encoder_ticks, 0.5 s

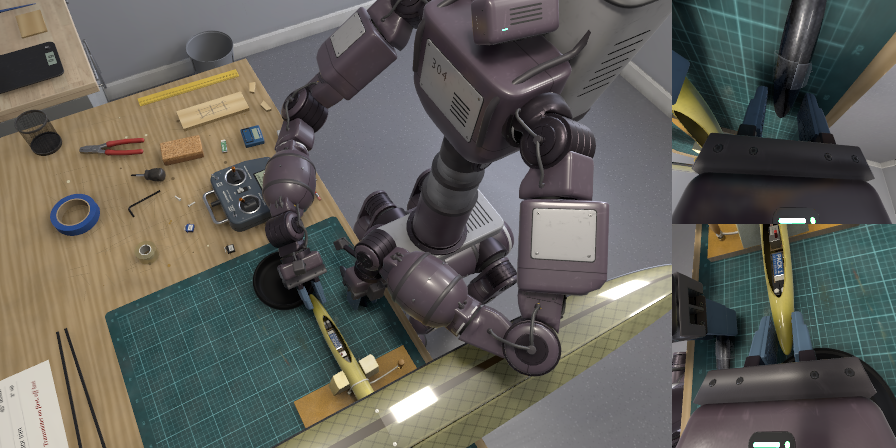R joints 51 13 -57 75 -95 43 -45, 556 183 47, 0 85 -53, 100 0 0, 21. L joints 36 53 -56 123 -135 93 -23, 450 216 22, 18 12 -98, -98 2 -18, 40. Torso joints 299. Camera 742 606 1124, -26 -46 -85, -89 46 2
2627,2193,1403,2900,965,2538,1531,21,2458,2655,1410,3443,507,3107,1791,40,299

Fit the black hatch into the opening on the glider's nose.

2628,2192,1403,2900,965,2539,1530,16,2456,2654,1409,3440,505,3105,1790,21,299
